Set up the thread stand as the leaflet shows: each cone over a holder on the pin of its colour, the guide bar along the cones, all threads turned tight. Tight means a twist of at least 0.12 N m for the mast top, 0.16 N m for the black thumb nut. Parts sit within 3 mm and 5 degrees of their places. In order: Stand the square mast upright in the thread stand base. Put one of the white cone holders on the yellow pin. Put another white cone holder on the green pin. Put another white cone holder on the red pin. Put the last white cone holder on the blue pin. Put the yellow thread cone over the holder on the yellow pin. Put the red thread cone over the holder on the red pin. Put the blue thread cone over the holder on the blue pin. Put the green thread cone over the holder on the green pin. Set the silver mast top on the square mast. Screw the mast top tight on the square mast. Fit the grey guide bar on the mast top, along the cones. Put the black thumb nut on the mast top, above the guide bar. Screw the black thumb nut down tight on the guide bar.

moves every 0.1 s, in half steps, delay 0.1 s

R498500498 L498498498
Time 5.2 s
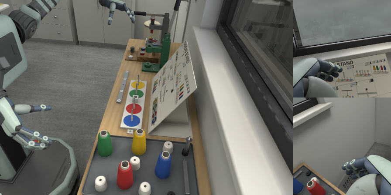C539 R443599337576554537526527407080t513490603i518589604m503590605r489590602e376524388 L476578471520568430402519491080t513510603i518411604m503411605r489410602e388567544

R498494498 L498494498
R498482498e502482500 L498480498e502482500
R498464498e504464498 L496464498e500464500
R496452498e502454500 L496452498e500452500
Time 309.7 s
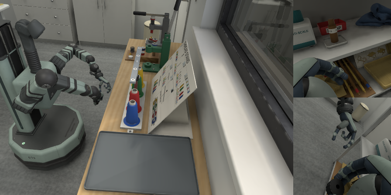C539 R429731513483598505531500595020t512523604i519556605m506556605r491537547e391641447 L432746566496577436400500506042t513488604i520433605m506433605r492466556e357701644

R498458500e502460500 L498458500e500458500
R500458500e502458500 L500456500e502456500
R500458498e502458502 L500456498e502454500
R498456498e500458500 L498456498e502456500
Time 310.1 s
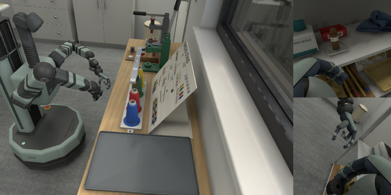C539 R429722513483598505531500595020t512523604i519556605m506556605r491537547e391632447 L432737566496577436400500506042t513488604i520433605m506433605r492466556e357692644

R498456498e500458500 L498456500e500456500
R498458500e502460500 L498458500e500456500
R498458500e502460500 L500456500e502458500
R500456500e502460500 L500456498e502458500
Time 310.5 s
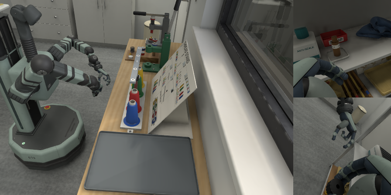C539 R429713513483598505531500595020t512523604i519556605m506556605r491537547e391623447 L432728566496577436400500506042t513488604i520433605m506433605r492466556e357682644

R500454498e500458500 L498456498e502456500
R498458498e502460500 L498458500e500456500
R498458498e502458500 L498456500e500456500
R498458500e502458502 L498456498e502456500
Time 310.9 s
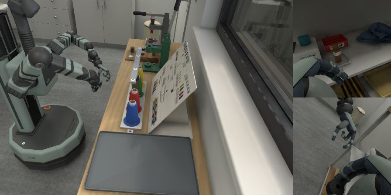C539 R429703513483598505531500595020t512523604i519556605m506556605r491537547e391614447 L432719566496577436400500506042t513488604i520433605m506433605r492466556e357673644

R498456500e500458502 L498456498e502456500
R498456498e500460500 L498456500e502458500
R498458498e502460500 L498458500e502458500
R498458498e502460500 L498456498e502456500
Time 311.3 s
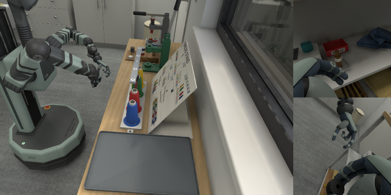C539 R429694513483598505531500595020t512523604i519556605m506556605r491537547e391604447 L432709566496577436400500506042t513488604i520433605m506433605r492466556e357664644

R498460498e502462500 L500458498e502456500
R500460498e502462500 L498460500e502458500
R500460500e502462502 L498460500e500458500
R498460500e502460502 L498458498e502458500
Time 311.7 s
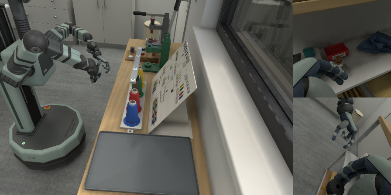C539 R429686513483598505531500595020t512523604i519556605m506556605r491537547e391596447 L432701566496577436400500506042t513488604i520433605m506433605r492466556e357655644

R498458500e502460500 L500458498e502458500
R498458498e502460500 L500458500e502458500
R498462498e502462500 L498462500e502458500
R498466498e506464502 L498466498e502458500
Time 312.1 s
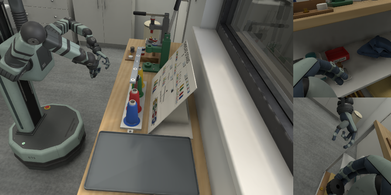C539 R429677513483598505531500595020t512523604i519556605m506556605r491537547e391587447 L432692566496577436400500506042t513488604i520433605m506433605r492466556e357647644

R498474498e508470502 L498472498e502462500
R498480498e506478502 L498478500e502472500
R498488500 L498488500e502484500
R498492500
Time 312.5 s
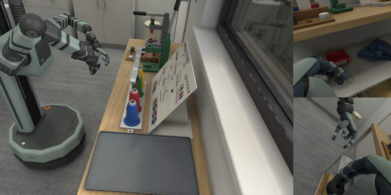C539 R429671513483598505531500595020t512523604i519556605m506556605r491537547e392580447 L432686566496577436400500506042t513488604i520433605m506433605r492466556e357639644

hold
L498496498
hold
hold
hold
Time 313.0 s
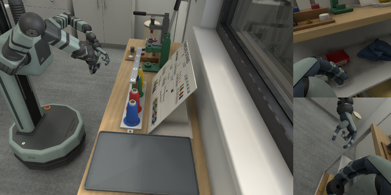C539 R429671513483598505531500595020t512523604i519556605m506556605r491537547e392580448 L432686566496577436400500506042t513488604i520433605m506433605r492466556e357639644

R498494498 L498494498
R498486498e502490500 L498486498e502486500
R498478498e502480500 L498476500e502476500
R498470498e504472500 L498470500e502466500
R498464498e504464500 L498464498e502462500
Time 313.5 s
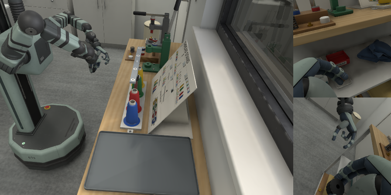C539 R429668513483598505531500595020t512523604i519556605m506556605r491537547e391577447 L432683566496577436400500506042t513488604i520433605m506433605r492466556e357636644

R498454500e502458502 L498454498e502454500
R498448500t503519495i499489497m499491497e498456500 L498446500e500454500
R498448498e496456500 L498448500e500456500
R500450498e498456500 L498450498e502458500
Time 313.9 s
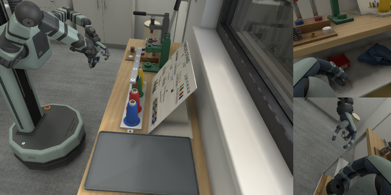C539 R429659513483598505531500595020t512523604i519556605m506556605r491537547e391568447 L432674566496577436400500506042t513488604i520433605m506433605r492466556e357628644

R498454498e500458500 L498454498e502456500
R498458498e502460500 L498456498e502456500
R498458498e502460500 L498456500e502456500
R498458498e502460502 L498458500e502456500
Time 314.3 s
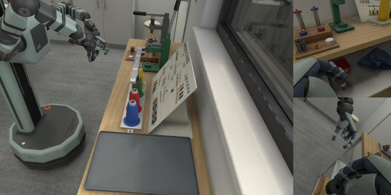C539 R429649513483598505531500595020t513522605i519556605m505555605r491537547e391559447 L432664566496577436400500506042t513488604i520433605m506433605r492466556e357619644

R498456498e502460502 L498458498e502456500
R498458498e502460500 L498458498e502456500
R498458500t501520493m499493497e502460500 L498456498e502456500
R498458500e502460502 L498456498e502458500
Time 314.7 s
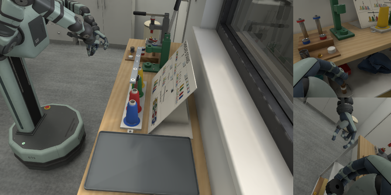C539 R429639513483598505531500595020t513522605i519556605m505555605r491537547e391550447 L432655566496577436400500506042t513488604i520433605m506433605r492466556e357610644

R498458498e502460502 L498458498e502458500
R498458498e502460500 L498458500e502458500
R498458498e502460500 L498458500e502456500
R498458498e502460500 L498456498e502456500
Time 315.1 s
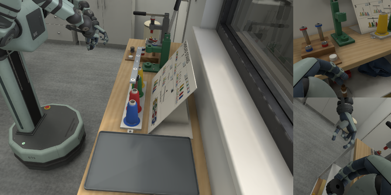C539 R429631513483598505531500595020t513523604i519556605m504555605r491537547e391541447 L432646566496577436400500506042t513488604i520433605m506433605r492466556e357601644

R498460498e502460500 L498458498e502456500
R498458498e502460500 L498458498e502456500
R498458498e502460500 L498458500e502456500
R498458498e502460500 L498456500e502454500
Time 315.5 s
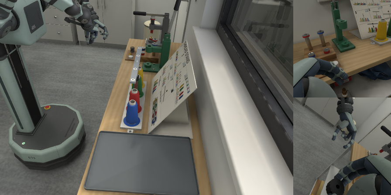C539 R429622513483598505531500595020t513523604i519556605m504555605r491537547e391532447 L432637566496577436400500506042t513488604i520433605m506433605r492466556e357592644

R498456498t500519494e502460500 L498456498e502456500
R498456498e500458500 L498456498e502456500
R498458498e502460502 L498456498e502456500
R496460498e502460502 L496460498e502456500
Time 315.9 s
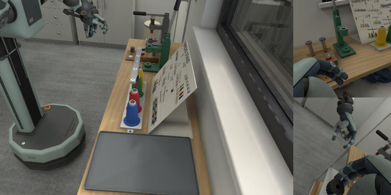C539 R430613513483598505531500595020t512523604i519556605m504555605r491537547e391523447 L432628566496577436400500506042t513488604i520433605m506433605r492466556e357583644

R496458498e502460500 L498456498e502456500
R498458498e502460500 L498458498e502456500
R498464498e506464502 L498464498e502456500
R498474498e508470502 L498474498e502460500
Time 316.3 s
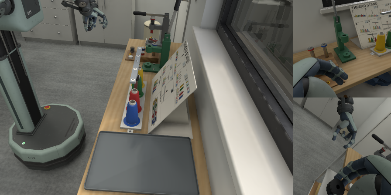C539 R429604513483598505531500595020t511523604i519556605m504556605r491537547e391514447 L432619566496577436400500506042t513488604i520433605m506433605r492466556e357574644

R498484500e506482502 L498482500e502474500
R498492498e504494502 Le502488500
R498496498
hold
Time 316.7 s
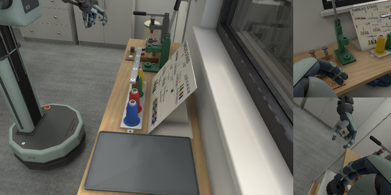C539 R430600513483598505531500595020t511523604i519556605m504556605r491537547e392509447 L432616566496577436400500506042t513488604i520433605m506433605r492466556e357568644

hold
B501498500
B506492500
Rt503519494m501492497 B512483500
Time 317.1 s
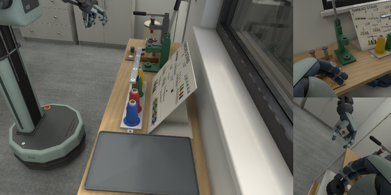C539 R430600513483598505531500595020t511523604i519556605m504556605r491537547e392509447 L432615565496576436400500506042t513488604i520433605m506433605r492466556e357568644

B519474500
R504500490502500500500 B525465500
B531458500
B534453500
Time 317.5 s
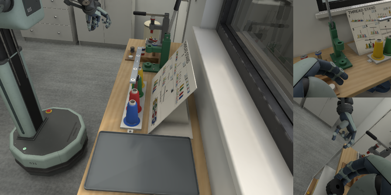C539 R438600500483598505531500595020t512523604i519556605m506556605r491537547e399510436 L441615552496577436400500506042t513488604i520433605m506433605r492466556e365568633

B537449500
R494498502 B539447500
B539447500
B537448499
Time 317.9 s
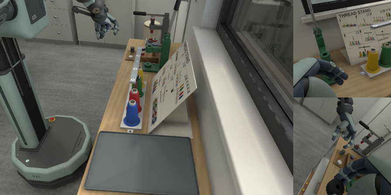C539 R453600476483598506531500595020t512523604i519556605m506556605r491537547e413509414 L456615529496577436400500506042t513488604i520433605m506433605r492466556e379568610

B535451500
B532456500
B527463500
B522469500
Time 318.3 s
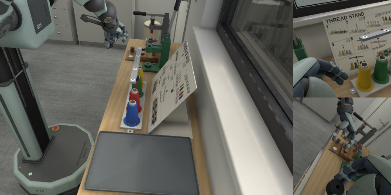C539 R467600455483598506531500595020t512523604i519556605m506556605r491537547e427509392 L470615507496577436400500506042t513488604i520433605m506433605r492466556e392569588

B516478500
B509487500
hold
hold
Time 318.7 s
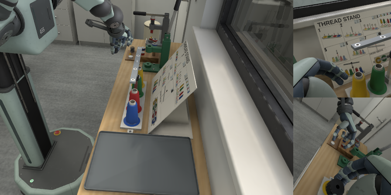C539 R472600446483598506531500595020t512523604i519556605m506556605r491537547e434509381 L475615498496577436400500506042t513488604i520433605m506433605r492466556e399569578

hold
hold
hold
hold
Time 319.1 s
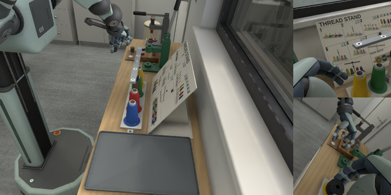C539 R472600447483598505531500595020t512523604i519556605m506556605r491537547e434509381 L474615500496576436400500506042t513488604i520433605m506433605r492466556e399569578

hold
hold
R496498500
hold
